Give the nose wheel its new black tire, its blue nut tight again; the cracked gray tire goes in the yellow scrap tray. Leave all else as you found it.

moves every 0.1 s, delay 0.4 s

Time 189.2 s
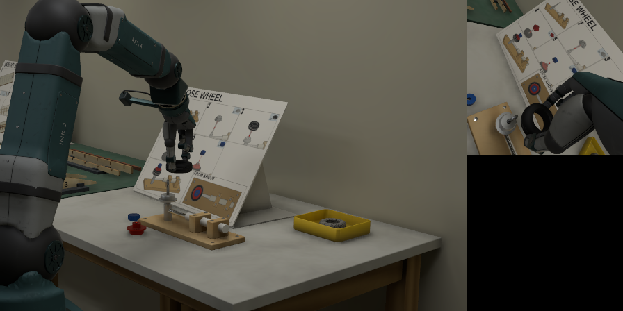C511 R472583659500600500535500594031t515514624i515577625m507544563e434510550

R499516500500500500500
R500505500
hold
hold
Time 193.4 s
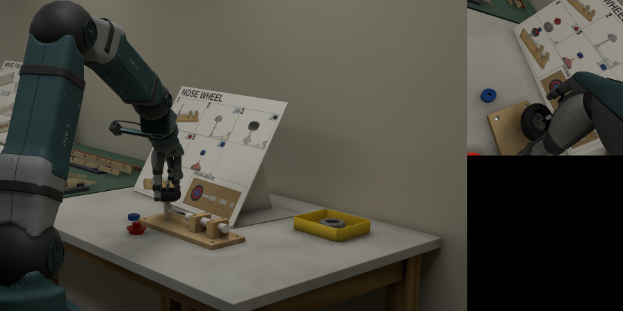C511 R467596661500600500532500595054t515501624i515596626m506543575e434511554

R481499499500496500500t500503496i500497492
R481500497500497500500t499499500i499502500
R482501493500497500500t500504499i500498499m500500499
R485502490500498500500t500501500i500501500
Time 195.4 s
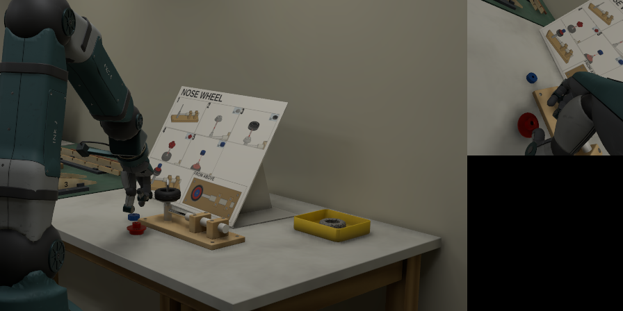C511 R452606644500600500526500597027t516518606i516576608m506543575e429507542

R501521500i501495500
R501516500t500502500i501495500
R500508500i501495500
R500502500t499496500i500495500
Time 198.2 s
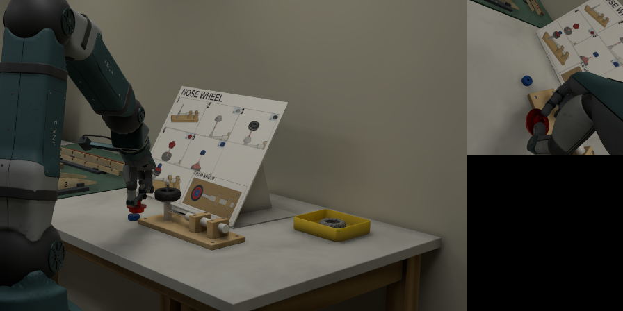C511 R454601645500600500526500596008t518526607i519554609m507543568e429507542

R518484520500502500500t499503498m500501498
R520490522500503500500
R519496522
R516504518501502500500
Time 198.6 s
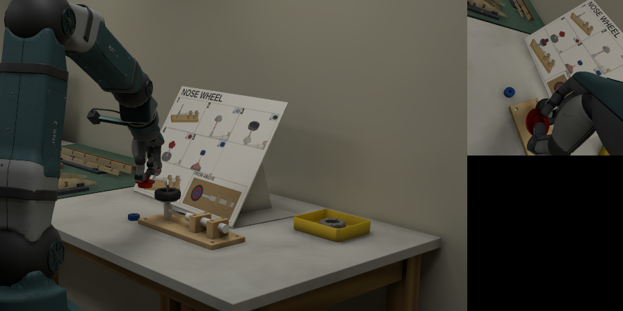C511 R459589652500600500529500596008t518526607i519554609m507543565e430508543

R512508511
R506505505
hold
hold
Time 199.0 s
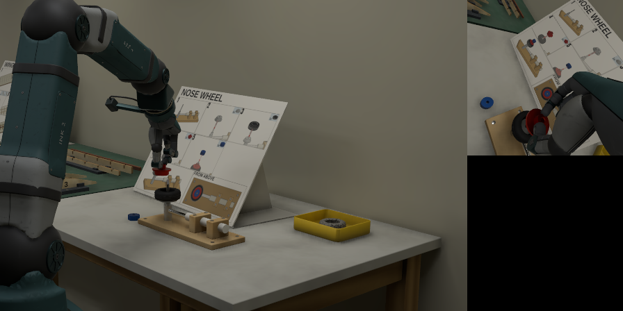C511 R467587661500600500532501595009t518526607i519554609m507544563e434510552

R500500499500500500500
hold
R501500499
R501502499
R501504499
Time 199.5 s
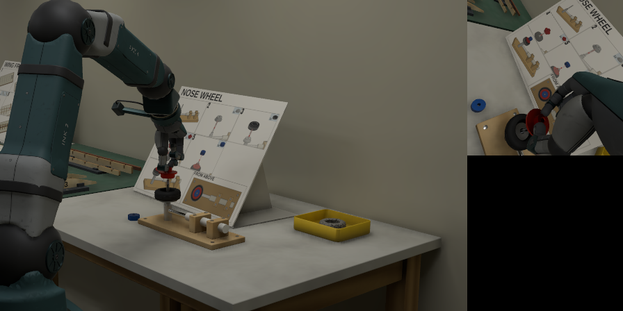C511 R468588662500600500533500594009t518526607i519554609m507544563e434511554

R500505499
R500505500
R500505500t498503498i502492495m500501499
R500505500
R500505500
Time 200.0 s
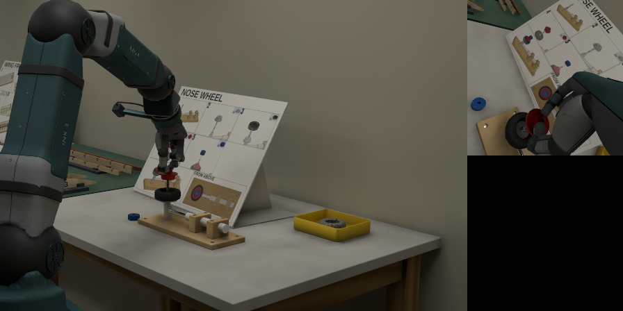C511 R469589662500600500533500594009t518526607i519554609m507544563e435511554

R500505500
R500505500
R501505500
R501505500
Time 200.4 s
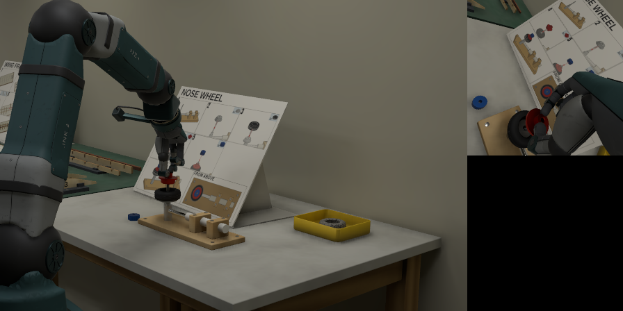C511 R469591662500600500533500594009t517526607i520554609m507545562e435511554

R501505500
R500505500
R500506500
R501506501
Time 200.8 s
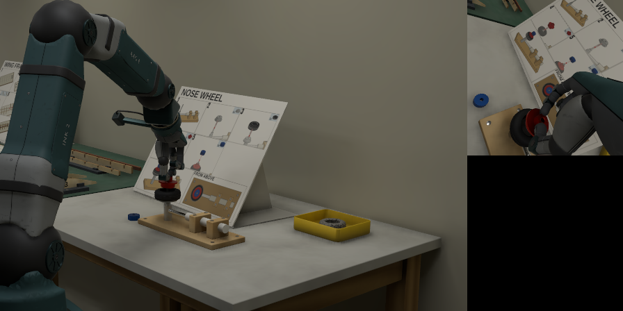C511 R469594662500600500533500594009t516526607i521554609m507545562e435511555

R501505501
R500504500
R500505500
R500500500
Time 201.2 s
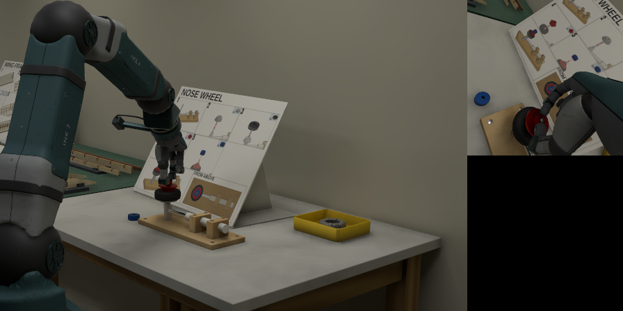C511 R469596662500600500533500594009t516526607i521553609m507545562e435512556

hold
hold
hold
hold
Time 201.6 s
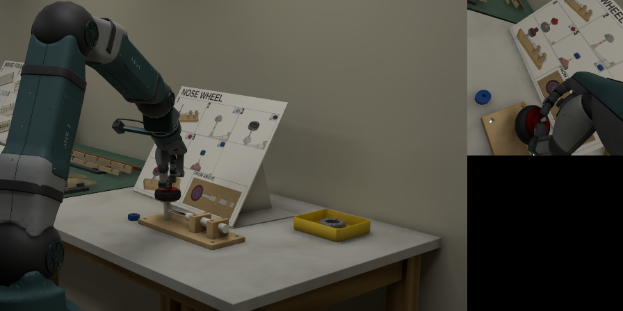C511 R469597662500600500533500594009t516526607i521553609m507545562e435512556

hold
Rt501503499
Rt500501499i500496498
Rt500499500i500501500
R500499501t499497500i500502500
Rt499495501i500505500
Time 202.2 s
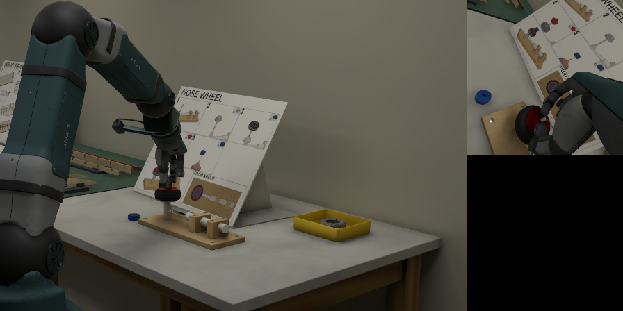C511 R469597662500600500533500594009t516526607i521553609m507545562e435512556

Rt497490501i499518499m500499503
Rt498489502i497518499m500499506
Rt500496499
Rt502504498m500500506
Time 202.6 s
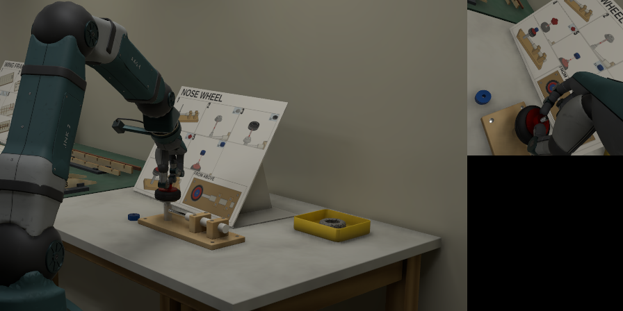C511 R469597662500600500533500594012t516523608i521555609m507545562e435512556

Rt502507498i498501500m500500506
Rm500499505
hold
R500499500t500501499
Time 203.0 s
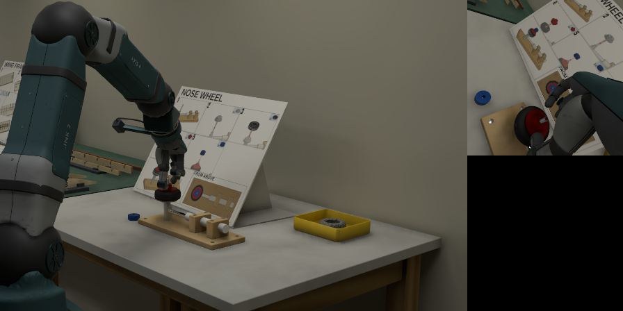C511 R469597662500600500533500594030t515514608i518573608m507544568e435512556

R500492500
R500482499
R500482499
hold
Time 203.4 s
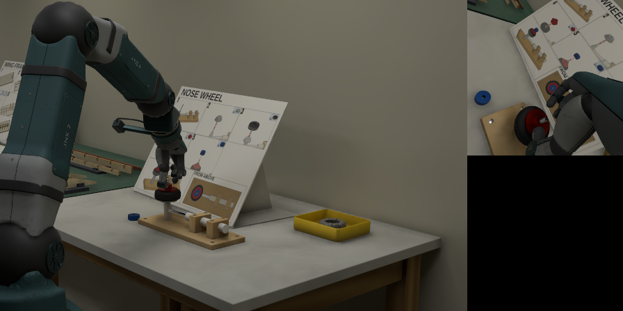C511 R469597662500600500533500594024t516520607i516574608m507543574e435512556

R501499501
hold
hold
Rt501499502i500501502
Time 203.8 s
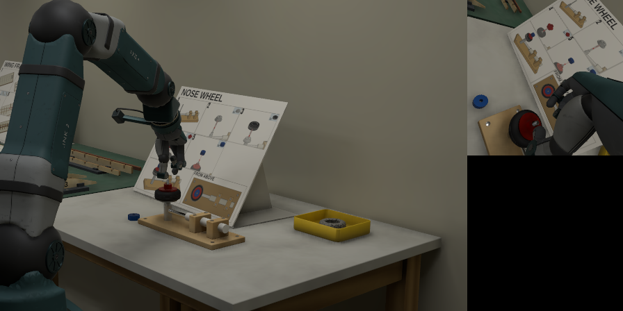C511 R468591662500600500533500594023t516521606i516574608m507543574e435511554

Rt501494510i498508511
Rt501484516i498521516
Rt499473514i499527512
Rt501475507i501520504
Rt499484501i501510499
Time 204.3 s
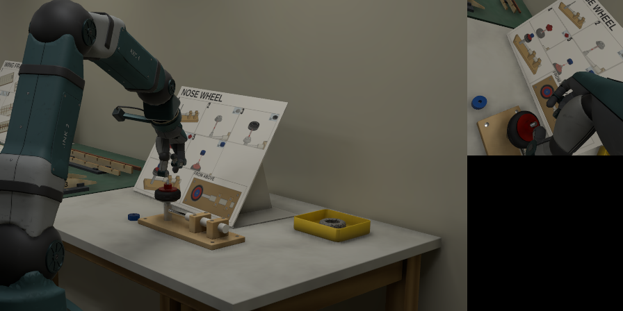C511 R469591662500600500533500594024t517520608i516575610m507543574e435511554

Rt498493499
hold
Rt499501500i500498501
R496500501500499500500t499511501i500487501
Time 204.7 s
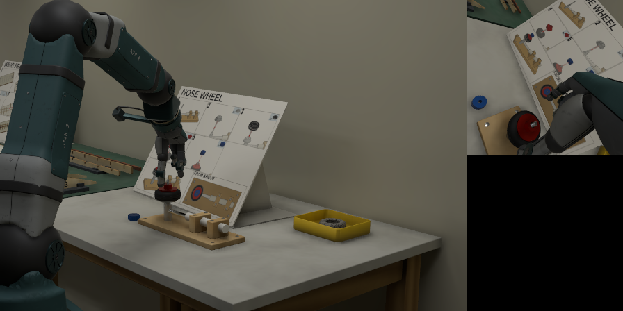C511 R469591662500600500533500594064t517494624i514603624m507543574e435511554

R490500504500498500500t500512501i500488501
R486499506500497500500t500514501i500488500
R485500507500497500500t500512500i500489500
R485501507500497500500t500512500i500488500
R485501506500497500500t500507500i501500500
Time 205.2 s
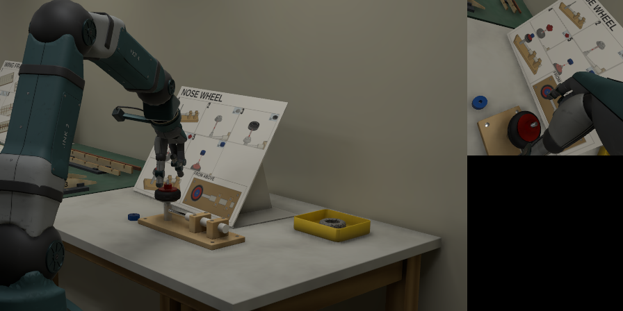C511 R468591662500600500532500595065t515492624i515599625m507543574e435511554

R485501506500497500500t500505500i500496500
R485502507500497500500t500503500i500496500
R485503507500497500500t500503500i500495500
R485504506500497500500t500499500i500499500
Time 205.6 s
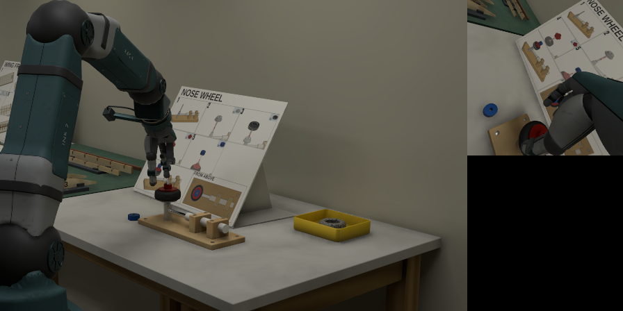C511 R461591666500600500527500596038t515510624i515582625m507543574e433512556

R486507505500497500500t500505500i500495500
R487509505500498500500t500499500i500499500
R489510505500498500500t500504500i500496500
R490511504500498500500t500501500i500502500
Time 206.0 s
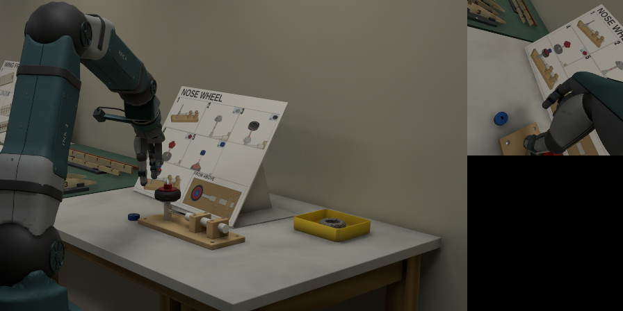C511 R456592668500600500523500597033t515513624i515579626m507543574e432512557

R492513503t500501500
R494515503501499500500
R496516502
R498515500
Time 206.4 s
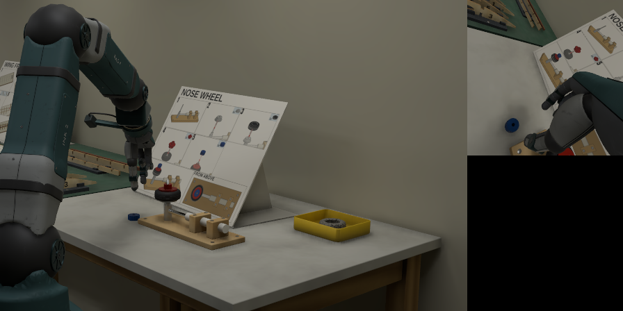C511 R450597670500600500519500598029t515515625i515576626m507543574e431513561

R499511500
hold
hold
hold
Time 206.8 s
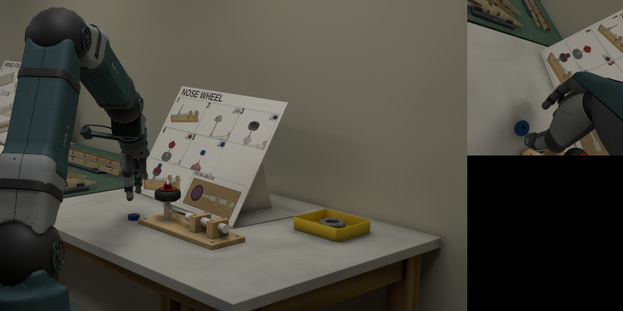C511 R447603671500600500518500598030t515516625i515578626m507543574e431515563

R500511499t500505500i500495500
R500521499
R500521500t500505500i500495500
R500516500500500500500t500504500i500494500
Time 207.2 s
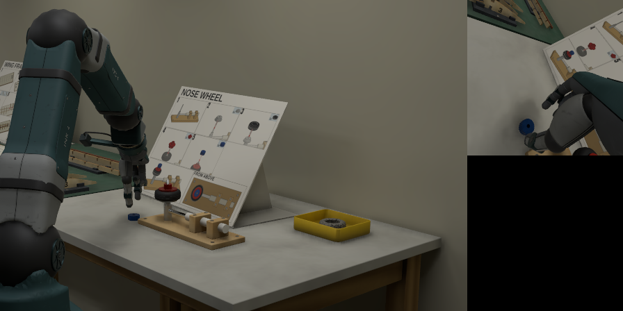C511 R447605671500600500518500598030t515516625i515578626m507543574e432515564

R500509500t500504500i500494500
Rt500504500i500494500
Rt500505500i500494500
Rt500505500i500494500
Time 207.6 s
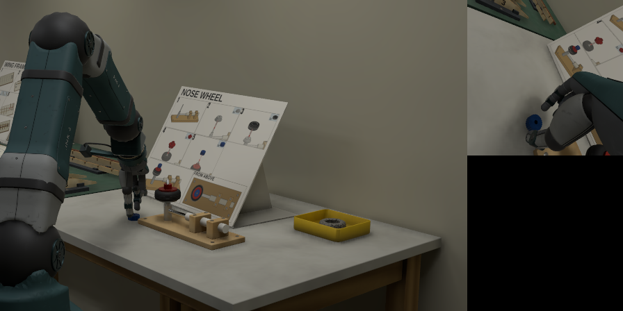C511 R447613671500600500518500598023t515521625i515573626m507543574e432517567

Rt499505500i500493500
Rt500502500i501493500
Rt500505499i501494498
Rt501510497i502489496m500500497
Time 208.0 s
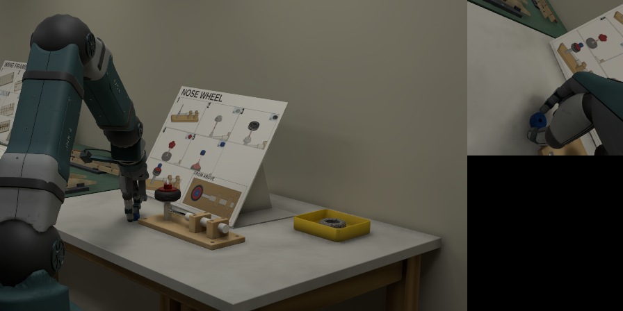C511 R447614671500600500518500598014t515526625i515566626m507543574e432517567

Rt502515496i502486495
Ri502487496m500500497
R500499500t502515496i502487496m500500497
R500489500t501511497i501491497m500500497
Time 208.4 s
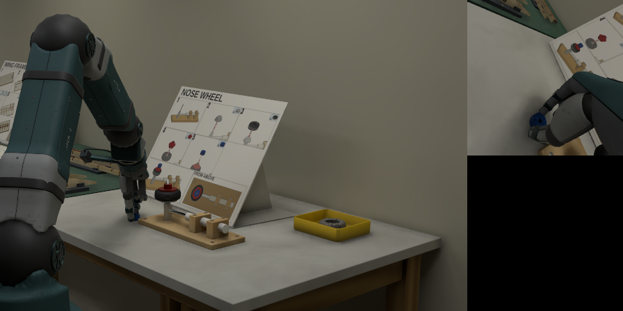C511 R447614671500600500518499598012t515527625i515564626m507543574e432517567

R501477499t501507498i501494498m500500497
R503469498m500500497
R505467498500501500500m500500497
R508468496500502500500t501507499m500501498
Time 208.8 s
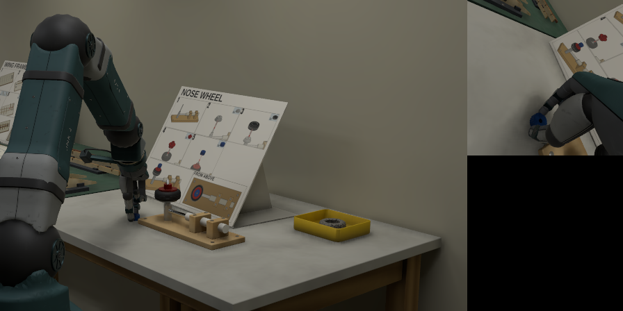C511 R447614671500600500518500598011t515528624i516563625m507543569e432516566

R511469494500502500500
R516472492500503500500
R520476490500504500500
R524481487500505500500
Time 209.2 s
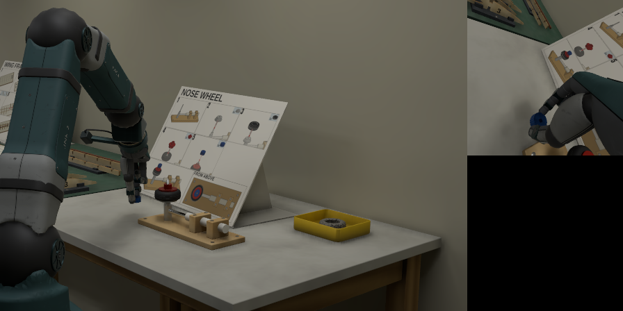C511 R448602671500600500518500598011t515528624i516564625m507544566e432514562

R527487485499506500500
R527496486499506500500
R524502488500505500500
R515503492500503500500
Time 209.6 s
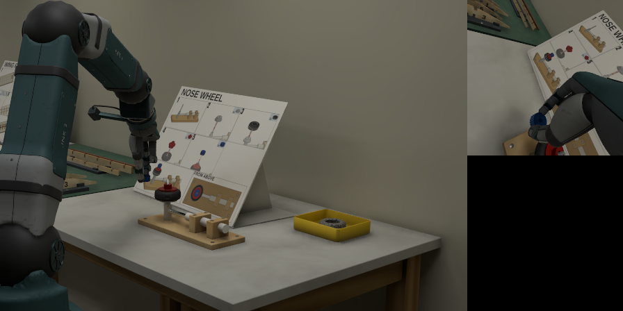C511 R455590667500600500523500597012t515527625i516564625m507544565e432511556

hold
hold
hold
hold
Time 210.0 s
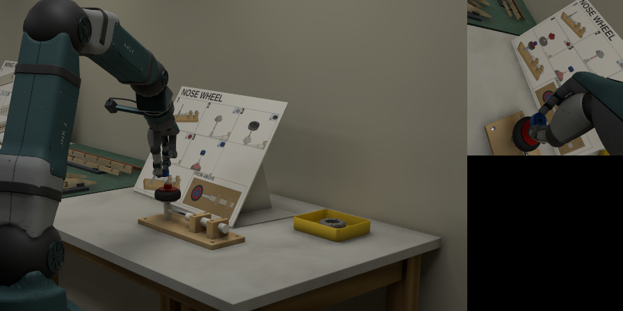C511 R466587661500600500532500595012t515527625i516564625m507544565e434510552

hold
R501501500
R501502500
R501503500
R500504499
R500504499
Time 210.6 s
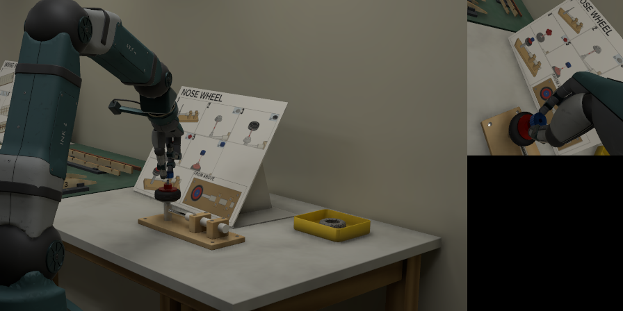C511 R467588661500600500532500595012t515527625i516564625m507544565e434510552

R500504500
R500504501
R500504500
hold
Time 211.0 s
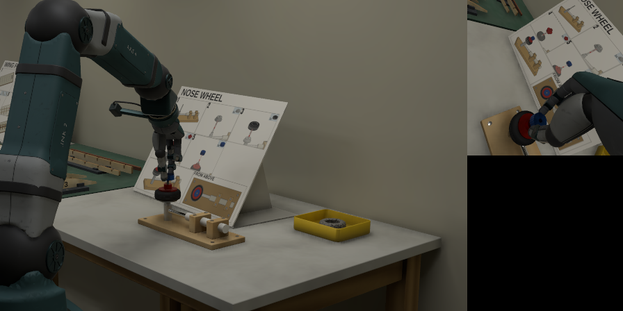C511 R467589661500600500532500595012t515527625i516564625m507544565e434510552

R500502500500500500500t502509498i500492499
Rt502510497i501491498m500500499
Rt502512497i501490497m500500498
Rt501513497i502488497m500500501
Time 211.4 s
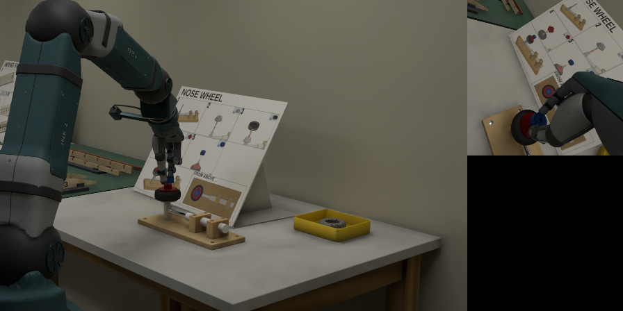C511 R467590661500600500532500595012t516527625i516564625m507544565e434511553

Rt500500499i500500499m500500503
Rt500495500i500505500m500500504
Rt496496500i504504500m500500503
Rt490499501i510501501m500500503
Rt485504500i513496500
Rt486507500i512493500m500500502
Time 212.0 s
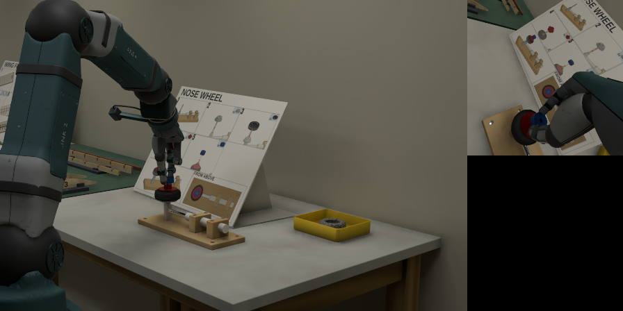C511 R467591661500600500532500595014t516526624i515565625m507544567e434511553

Rt494509500i505492500
Rt504511499i498490498
Rt511514498i493486496m500500501
Rt513509499
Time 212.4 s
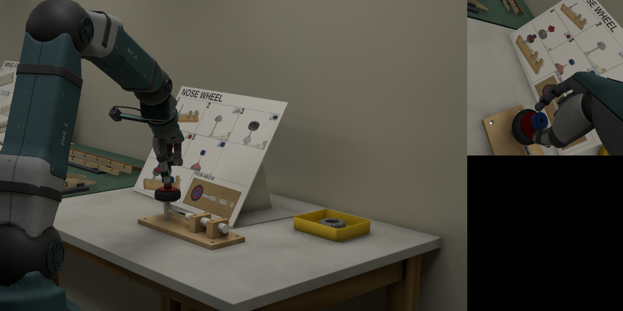C511 R467591661500600500532500595012t501527625i529563626m507544570e434511553

R500499500i495491497
Rt512509499i494491497
Rt512510498i493491496m500500501
Rt512510497i493491495
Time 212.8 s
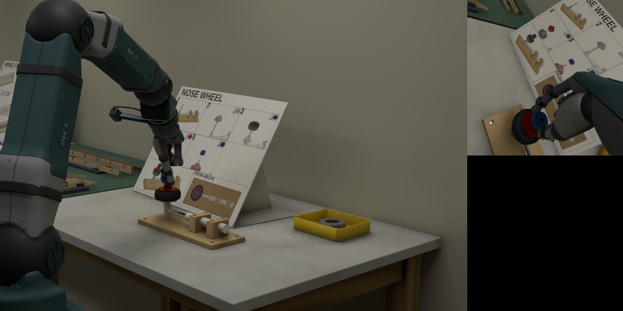C511 R467591661500600500532500595002t502533624i528556625m507544571e434511553

Rt513512496i494490495
Rt513513496i495489495
Rt512514496i496488496
Ri497487496
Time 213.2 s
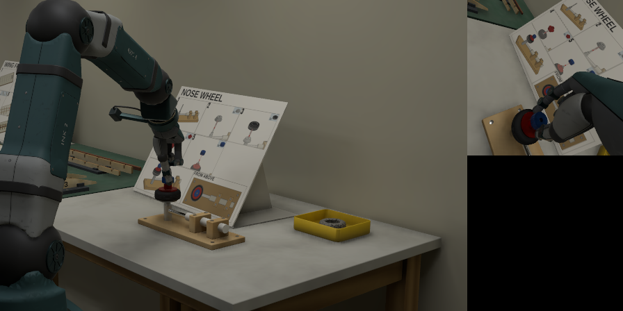C511 R467591661500600500532500595007t506530625i524560626m507544572e434511553

Rt505500499i496501500
Rt503497500i498503500
Rt502495500i499505500
Rt499496500i501504500
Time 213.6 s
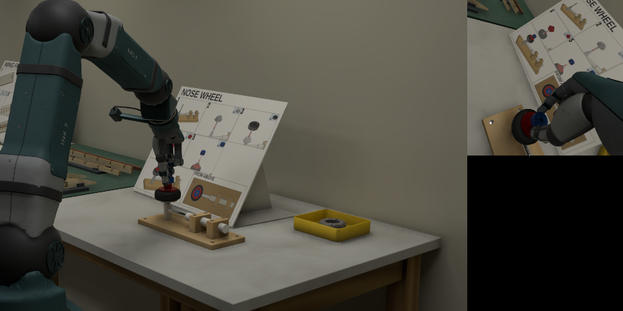C511 R467591661500600500532500595011t514528625i517563626m507544572e434511553

Rt493498500i507502500
Rt486503500i513497500
Rt484507500i515493500
Rt489509500i509492500
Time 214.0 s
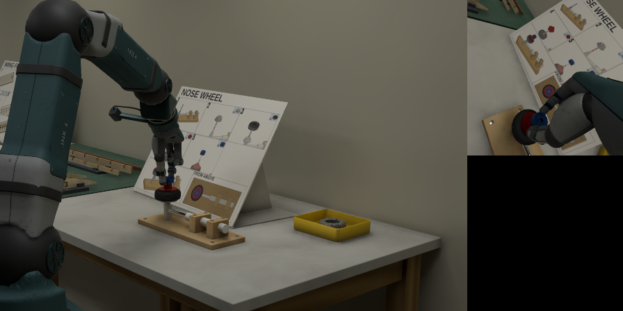C511 R467591661500600500532500595017t517524625i515567626m507544572e434511553

Rt499510499i501490498
Rt508513499i494487497
Rt511514498i492486496
Rt512509499i494491497
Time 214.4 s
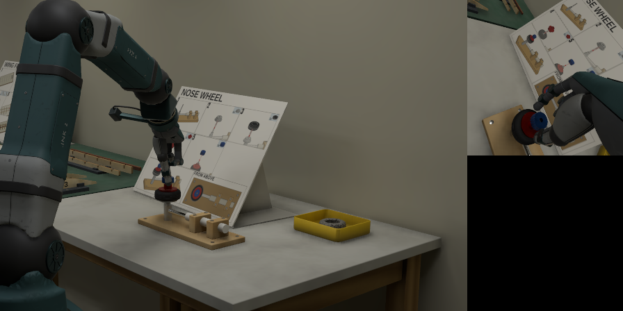C511 R467591661500600500532500595010t500528625i531562626m507544572e434511553

Rt512508499
Rt513509498i495491496
Rt513510497i494491495
Rt513511496i493490495
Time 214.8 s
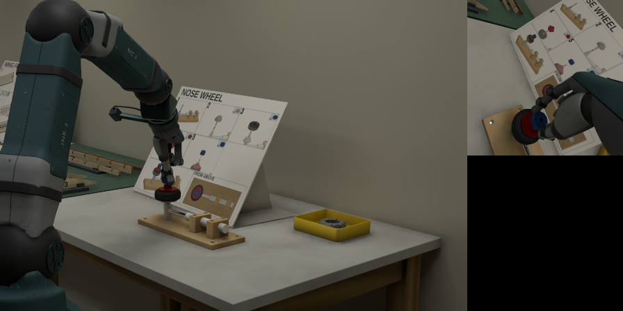C511 R467591661500600500532500595002t502533625i528557626m507544572e434511553

Rt513512496i494489495
Rt512514496i495488496
Ri497487496
Rt509516496
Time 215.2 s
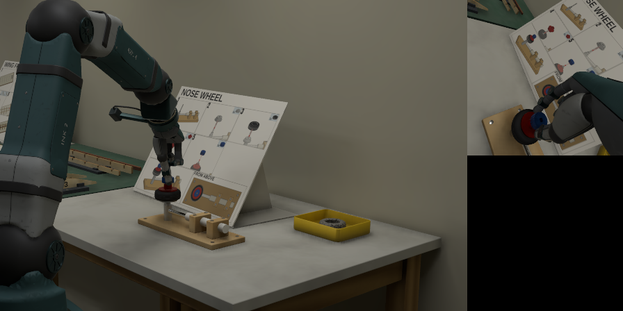C511 R467591661500600500532500595008t508529625i523560626m507544572e434511553

Rt504499500i498502500
Rt503496500i499505500
Rt501495500i499505500
Rt495497500i504503500
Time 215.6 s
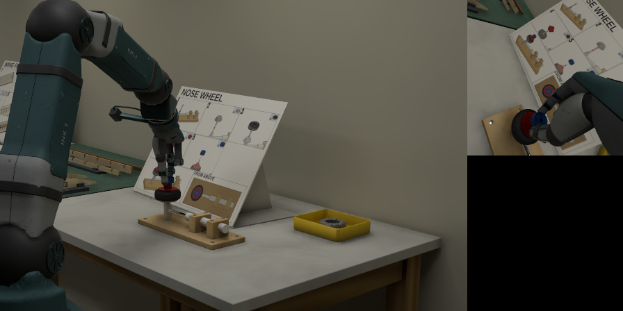C511 R467591661500600500532500595011t515528625i516563626m507544572e434511553

Rt488501500i511499500
Rt484505500i515495500
Rt486507499i512493499
Rt495509499i504491499
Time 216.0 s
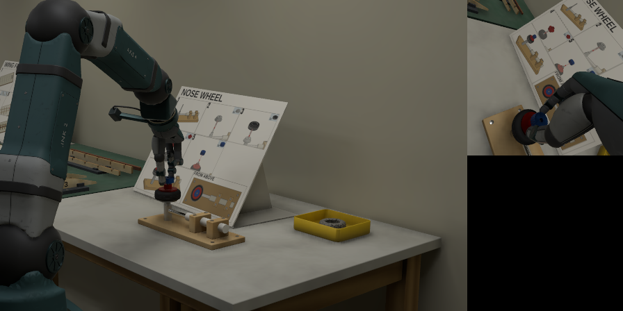C511 R467591661500600500532500595017t517524625i515567626m507544572e434511553

Rt504512499i496488498
Rt510514498i492486496
Rt512509500i494490497
Ri495491497
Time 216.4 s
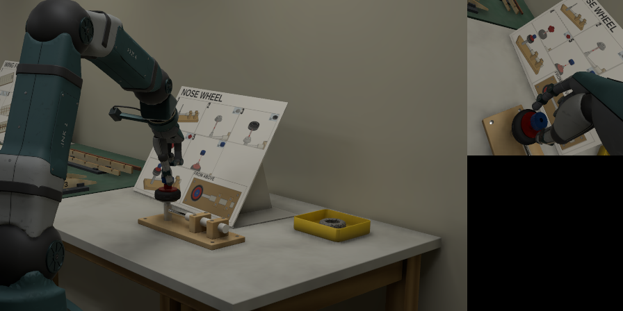C511 R467591661500600500532500595010t500529625i531562626m507544572e434511553

Rt513509498i495491496
Ri494491496
Rt513511496i494490495
Rt513512496i494490495
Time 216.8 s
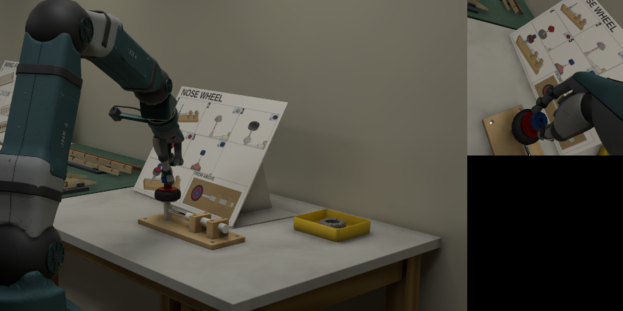C511 R467591661500600500532500595003t503532625i528557626m507544572e434511553

Rt512513496i494489495
R500500500t511514496i495488496
Rt509515496
Rt504500500i498501501
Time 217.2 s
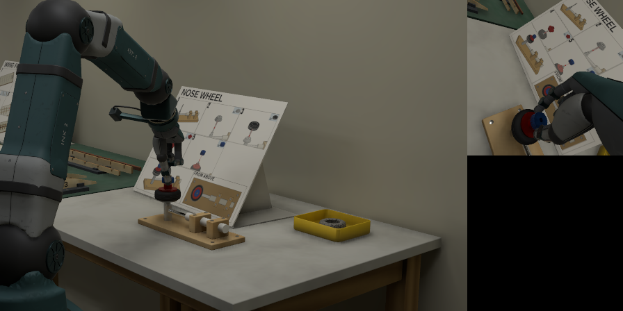C511 R467591661500600500532500595009t509529625i523561626m507544572e434511553

Rt503497500i499504500
Rt502495500i499505500
Rt498496499i501504499
Rt491499500i508501500
